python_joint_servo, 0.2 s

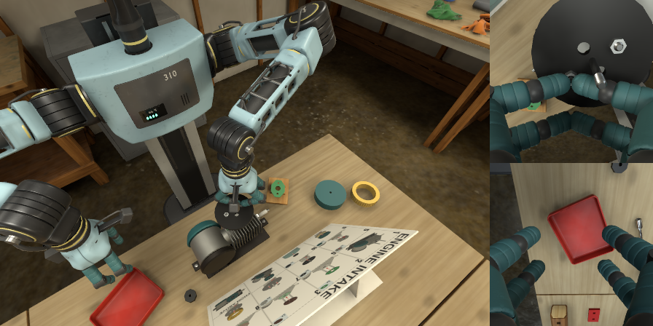R joints 127 66 -117 118 106 -89 49, 411 -264 216, 0 0 -100, 100 0 0, 54, tips 18 -35 131, 19 35 131, -19 34 131, -19 -35 131. L joints 115 22 -110 101 111 -76 126, 431 37 182, 0 0 -100, -60 -80 0, 0, tips 19 8 109, 19 -9 109, -19 -6 108, -19 5 108. Torso joints 653. Base. Camera 706 -87 723, -54 28 -79, 54 84 -7
right.servo_j([2.215, 1.145, -2.045, 2.062, 1.849, -1.554, 0.852])
right.gripper.move(0.054)
right.move_thumb(0.018, -0.035, 0.131)
right.move_index(0.019, 0.035, 0.131)
right.move_middle(-0.019, 0.034, 0.131)
right.move_ring(-0.019, -0.035, 0.131)
left.servo_j([2.010, 0.386, -1.920, 1.769, 1.939, -1.332, 2.196])
left.gripper.move(0.000)
left.move_thumb(0.019, 0.008, 0.109)
left.move_index(0.019, -0.009, 0.109)
left.move_middle(-0.019, -0.006, 0.108)
left.move_ring(-0.019, 0.005, 0.108)
torso.move(0.653)
base.move(0.000, 0.000, 0.000)

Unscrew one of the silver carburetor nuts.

right.servo_j([2.216, 1.144, -2.045, 2.063, 1.849, -1.554, 0.854])
right.move_middle(-0.019, 0.035, 0.131)
left.servo_j([2.016, 0.383, -1.927, 1.774, 1.949, -1.324, 2.332])
left.move_thumb(0.019, 0.000, 0.104)
left.move_index(0.019, 0.004, 0.100)
left.move_middle(-0.019, 0.003, 0.101)
left.move_ring(-0.019, -0.004, 0.101)
